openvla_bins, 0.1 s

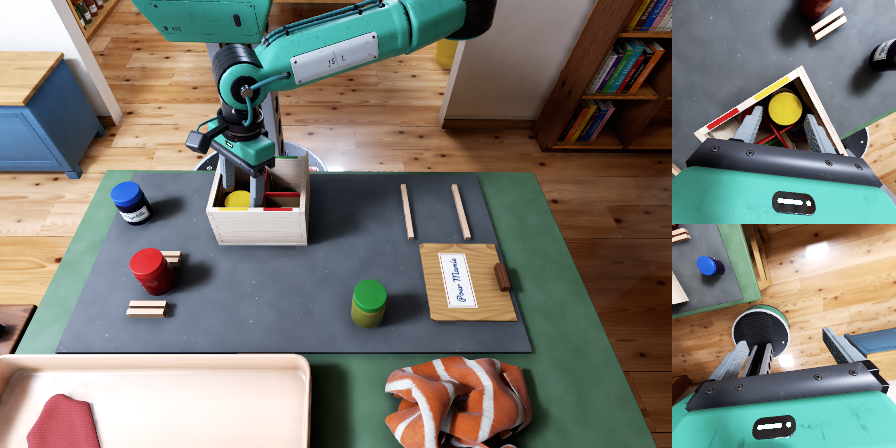R -604 -359 602, -1 61 79, -100 -3 0, 110. L -167 -59 695, -15 72 68, -76 -52 38, 62. Camera 624, 1 -61 -79

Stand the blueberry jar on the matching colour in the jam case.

128 128 128 128 128 128 255 125 118 120 128 132 134 145
